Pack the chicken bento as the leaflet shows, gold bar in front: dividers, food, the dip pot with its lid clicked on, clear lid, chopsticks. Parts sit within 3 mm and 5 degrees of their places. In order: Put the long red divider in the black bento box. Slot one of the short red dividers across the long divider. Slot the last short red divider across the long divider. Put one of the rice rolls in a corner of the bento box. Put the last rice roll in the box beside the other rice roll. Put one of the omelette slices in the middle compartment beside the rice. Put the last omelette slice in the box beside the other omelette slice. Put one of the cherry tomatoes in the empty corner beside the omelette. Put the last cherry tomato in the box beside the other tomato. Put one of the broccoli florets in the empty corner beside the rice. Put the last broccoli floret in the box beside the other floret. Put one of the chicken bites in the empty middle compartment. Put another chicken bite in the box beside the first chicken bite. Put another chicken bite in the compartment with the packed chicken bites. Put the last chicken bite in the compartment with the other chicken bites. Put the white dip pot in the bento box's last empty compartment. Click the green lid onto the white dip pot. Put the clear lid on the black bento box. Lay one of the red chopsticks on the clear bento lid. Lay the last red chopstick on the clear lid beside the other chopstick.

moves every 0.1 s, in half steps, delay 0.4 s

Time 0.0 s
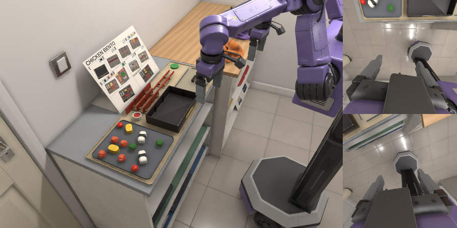C544 R589653500500600500561500579094e659578541 L525636412500600500561500579094e601573448

hold
B500500502
B500500508
B500500516
B500500525
L501500496 B500500533
B500500540
R500500498 B500500546
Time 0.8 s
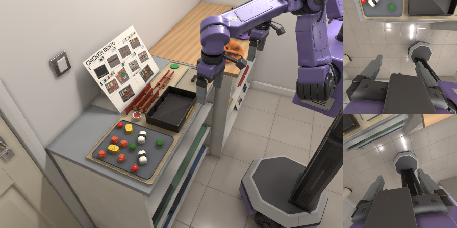C544 R588653499500600500560500580094e658578541 L526636410500600500560500580094e601573447

R500500498 B500500553
L500500498 B500500560
B500500565
B500500570
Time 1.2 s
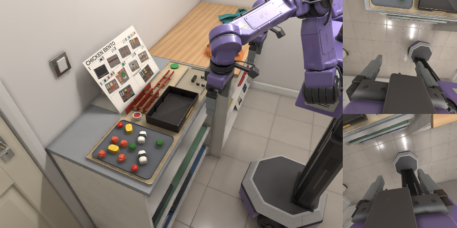C544 R585653490500600500551500586094e651578540 L531636395500600500551500586094e602573441

B500500574
L502500499 B500500578
B500500580
B500500583
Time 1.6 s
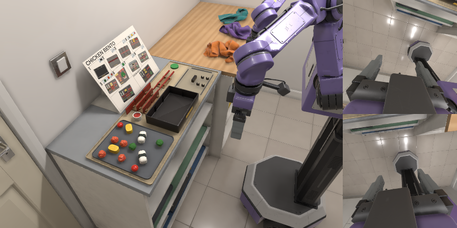C544 R580653474500600500535500594094e637578536 L545636371500600500535500594094e606573430

R500500498 B500500584
B500500585
B500500584
B500500583
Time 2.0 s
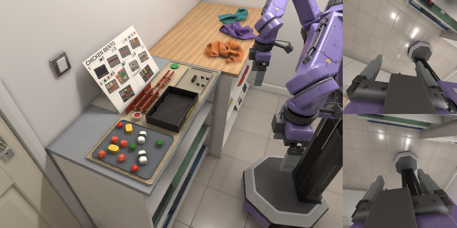C544 R579653453500600500512500599094e620578526 L569636345500600500512500599094e614573416

B500500581
B500500579
B500500576
B500500571
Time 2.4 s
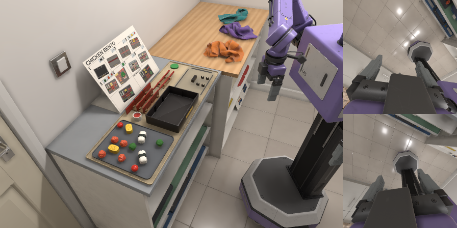C544 R583653430500600500487500599094e605578512 L601636323500600500487500599094e627573404

B500500566
R500498502 L500498502 B500500560
B500500555
L498498501 B500500548
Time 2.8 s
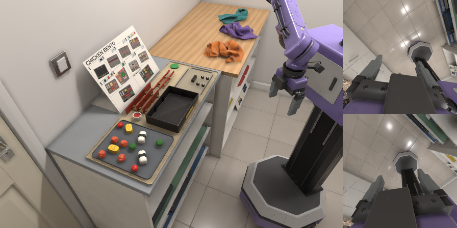C544 R592653411500600500464500593094e594578495 L634636311500600500464500593094e641573395

R500500502 B500500541
B500500534
L498500501 B500500526
R498500501 B500500518
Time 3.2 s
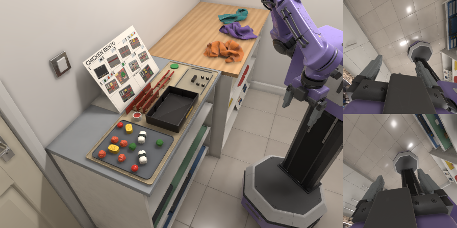C544 R602653399500600500448500586094e589578481 L660636307500600500448500586094e653573391

R497500503 L496500501 B500500510
B501500502
B503500492
B507500483
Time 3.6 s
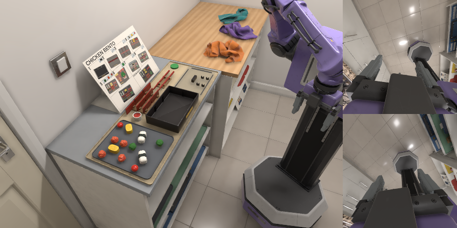C544 R607653393500600500441500580094e587578472 L674636307500600500440500580094e660573390

B511500473
L494500499 B515500464
B519499456
R496500501 B522499448
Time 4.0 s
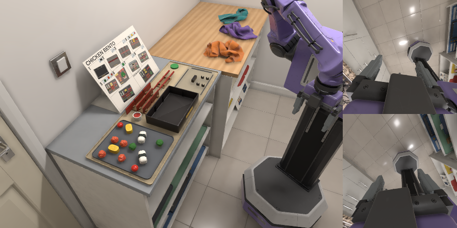C544 R607653393500600500441500581094e586578471 L673636307500600500441500580094e660573390

L495500503 B525499442
B528498436
B530498430
L496498501 B532498426
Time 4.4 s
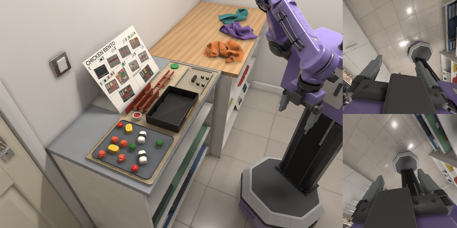C544 R594653396500600500450500587094e583578476 L650636303500600500450500587094e648573387

B534498423
B535497419
B536497417
R499500504 B536497418
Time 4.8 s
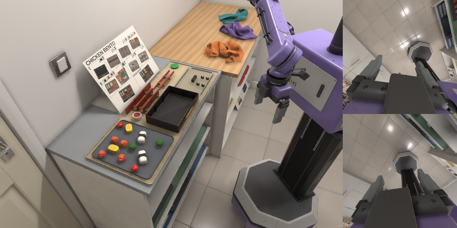C544 R572653406500600500468500595094e578578486 L609636304500600500468500595094e625573387

B535497419
L501500502 B535497420
B534497423
B532497427
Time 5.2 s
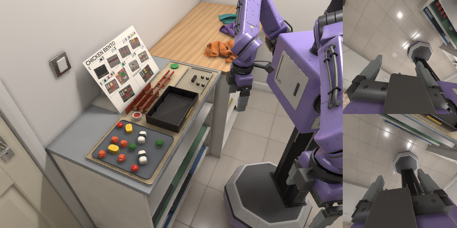C544 R549653423500600500492500600094e574578500 L560636315500600500492500600094e596573391

B530498432
B528498439
B525498443
B521498450
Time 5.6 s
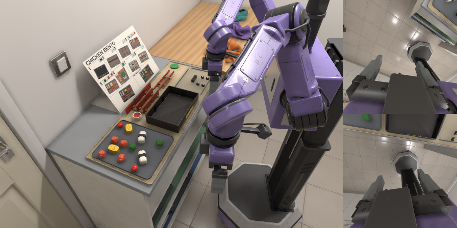C544 R532653445500600500516500599094e574578514 L516636338500600500516500599094e569573403

R502498499 L502498499 B518499459
L505498497 B515499467
B511499474
B507499483
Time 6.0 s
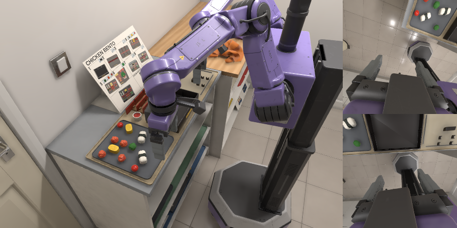C544 R522653465500600500534500594094e576578525 L487636362500600500534500594094e550573417

R503500497 L503500495 B503499492
hold
hold
hold
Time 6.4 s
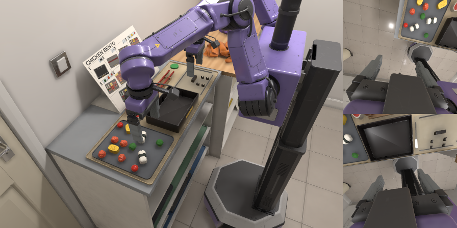C544 R518653475500600500542500591094e578578530 L474636376500600500542500591094e541573426

L500500502
hold
hold
hold
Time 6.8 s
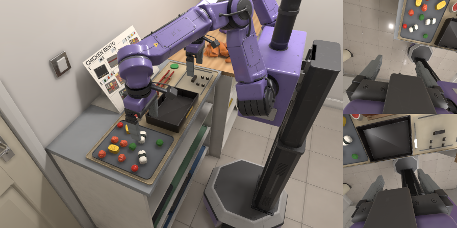C544 R518653475500600500543500590094e578578531 L474636376500600500543500590094e540573427

hold
Le506496491 B500500500
Le517486473
Le528478453
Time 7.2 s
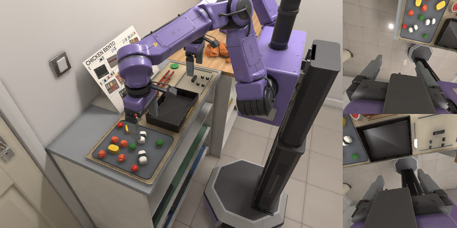C544 R518653476500600500543500590094e578578531 L473636376500600500543500590094e540573427

L500500500500500500460e535474441
R503500511500504500500 L499506514500494500460
R504502532500512500500 L492516539500486500460
R506504559500524500500 L486530573500474500468
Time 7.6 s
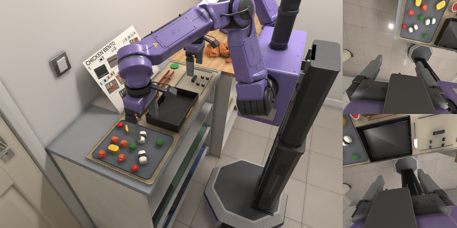C544 R518653476500600500543500590094e578578531 L473636376500600500543500590094e541573426

R508504584500532500500 L478542604500464500500
R510506599500538500500e543494550 L475550624500456500500e494526575
R513506604500540500500e548494549 L473554631500452500500e496524567
R513506604500542500500e550496548 L473556633500450500500e501516544
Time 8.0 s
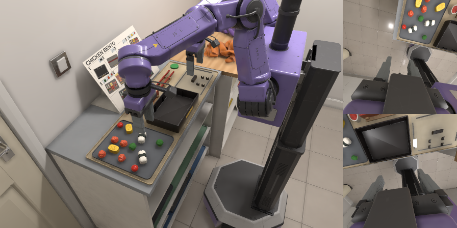C544 R519653478500600500546500589094e579578532 L473638379500600500539500592032e545570420

R513504604500542500500e548500545 L473558633502450500500e501508519
R513504604500542500500 L474560636502450500500e497502503
R513506604500542498500 L474558636502450500500e488502497
R513506606502542499500 L474558638502450500500e479504495
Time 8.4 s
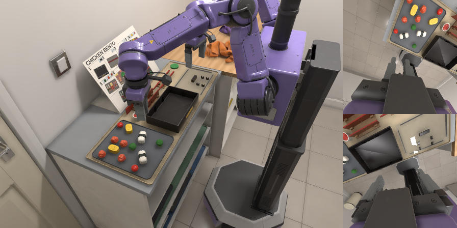C544 R520654494500600500564500577094e585577540 L469646399500600499516501599024e544573430

R513506606502542499500 L472556637501450502500e470508497
R511506606502542500500e541516543 L472556637501450502500e459514498
R513506606500542500500e538524553 L472556637501450502500e452520502
R513506606500542500500e537526550 L471556639502450500500e445526507
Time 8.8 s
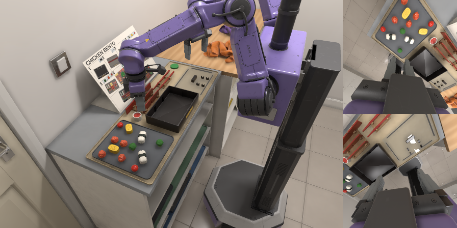C544 R522655510500600499580501560094e593578548 L464655420501600499487501599024e544575433

R512506608500542498500 L471556639502450500500e439534512
R510508608502542499500 L471558639502450500500e435542515
R511510606502542499500 L470558637503448503500e438552526
R512516602502542500500 L470558637503448503500e436562531
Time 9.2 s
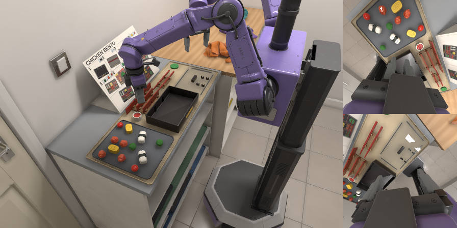C544 R524656528500600499592501539094e600580555 L460665442500600499460501592024e538577433

R511526596502542500500 L470556637501448502500e437572536
R510532585502536500500 L472558635502450500500e437584538
R508534568502530500500 L474562629502452500500e440594541
R505526547500520498500 L476560612501458502500e450594537
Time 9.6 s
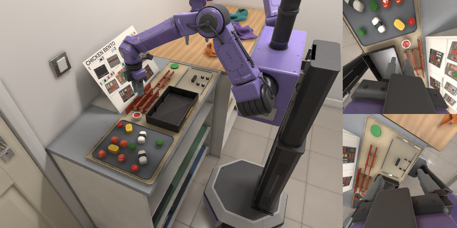C544 R526657545500600499599500517094e605583561 L455674464501600499436501577024e528583436

R502514523500512500500 L480554590501464502500e461586532
L485538558501474502500
L490520532
hold
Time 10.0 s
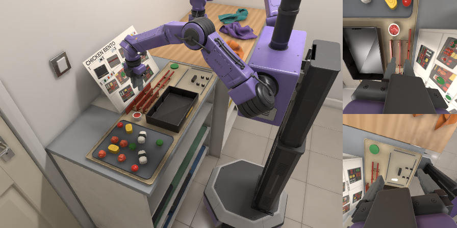C544 R527662558500600500600500497094e608586565 L451684486501600499418501557024e517596442

hold
L498500500
R500500500
hold
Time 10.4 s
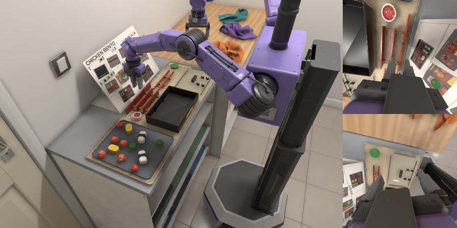C544 R527664560500600500600500493094e609587565 L449690495501600499411501545024e512608447

hold
L500510500
L498524501502500500500
L495544503
L496560501
L498570501
L500574500
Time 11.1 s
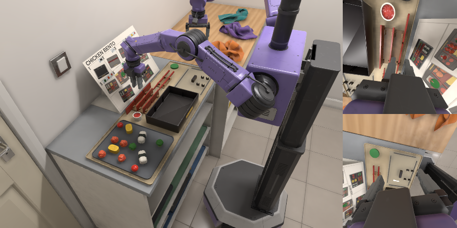C544 R528663560500600500600500493094e609587565 L449690496500600500410500544024e512609447

L502564500
L500548500
L500528500
L500514500
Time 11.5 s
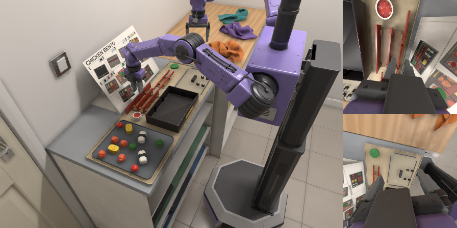C544 R528664560500600500600500493094e609587565 L448698496500600500410500544024e510613448

hold
hold
hold
L500500500500500500476
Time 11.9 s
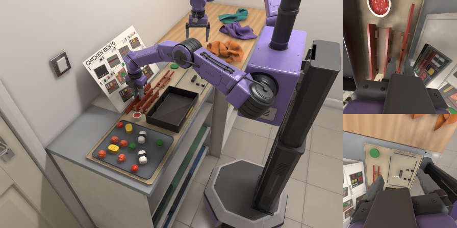C544 R528664560500600500600500493094e609587565 L448707496500600500410500544024e509618449

hold
hold
hold
hold
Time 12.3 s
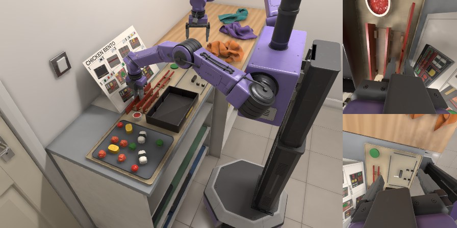C544 R528664560500600500600500493094e609587565 L448708496500600500410500544024e509618449

hold
L500494500
L500474500
L502446499
L510416494
L524402487
L555416470498500501500e542396471
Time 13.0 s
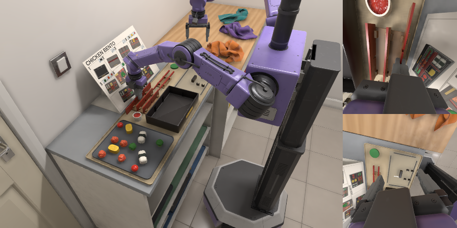C544 R528664560500600500600500493094e609587565 L448708496500600500410500544003e509618449

L587442456496500501500e554386464
L611470443e557388454
L622488440496500499500e563400456
L627500437496500499500e569414464
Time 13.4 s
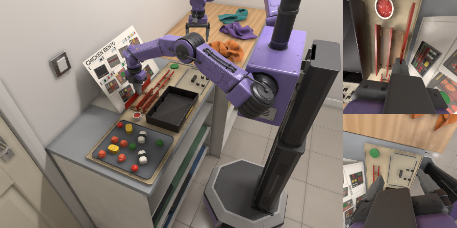C544 R527664560500600500600500493094e609587565 L449697495499600501410499544003e512610448

L625506437494500500500e570426468
L621510437e559438463
L614514442e550450465
L595518452496500499500e542464473
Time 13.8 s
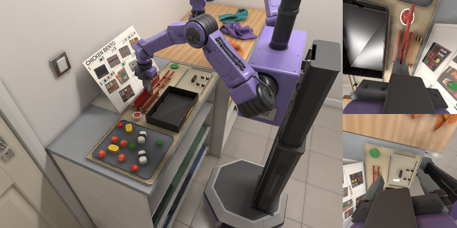C544 R528664560500600500600500493094e609587565 L464690488498600499410499544003e521592441

L571518462
L543514478
L521508489
hold
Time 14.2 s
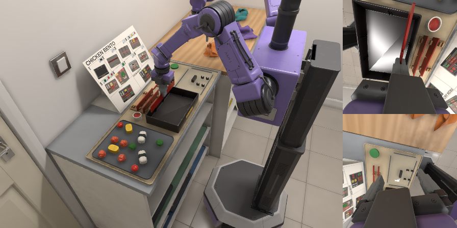C544 R528664560500600500600500493094e609587565 L484691478497600497410499544003e531581436

hold
hold
L500504500
L500510500
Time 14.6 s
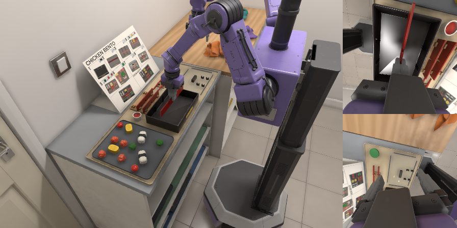C544 R528663560500600500600500493094e609587565 L493693473498600496410500544003e535578434

L500516500
L501518502
L503514505
L504510509
L504508509502500499500
